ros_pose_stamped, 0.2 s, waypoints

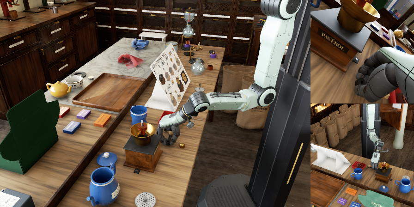R 516 51 31, 1 0 -100, 90 -44 1, 14, tips 20 39 148, 31 71 150, 8 72 150, -13 50 70. Base. Camera 697 994 817, -11 -85 -52, -99 13 0
pose: {position: {x: 0.5156, y: 0.0511, z: 0.0312}, orientation: {x: 0.850, y: 0.527, z: 0.003, w: 0.001}}
gripper: {position: 0.0136}
thumb: {thumb_x: 0.0195, thumb_y: 0.0389, thumb_z: 0.1483}
index: {index_x: 0.0308, index_y: 0.0707, index_z: 0.1496}
middle: {middle_x: 0.0082, middle_y: 0.0725, middle_z: 0.1498}
ring: {ring_x: -0.0133, ring_y: 0.0499, ring_z: 0.0695}
base: {forward: 0.0000, left: 0.0000, turn_left: 0.000}

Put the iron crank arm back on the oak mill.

pose: {position: {x: 0.5156, y: 0.0511, z: 0.0474}, orientation: {x: 0.850, y: 0.527, z: 0.003, w: 0.003}}
gripper: {position: 0.0000}
thumb: {thumb_x: 0.0217, thumb_y: 0.0606, thumb_z: 0.1411}
index: {index_x: 0.0288, index_y: 0.0605, index_z: 0.1464}
middle: {middle_x: 0.0077, middle_y: 0.0613, middle_z: 0.1446}
ring: {ring_x: -0.0133, ring_y: 0.0503, ring_z: 0.0683}
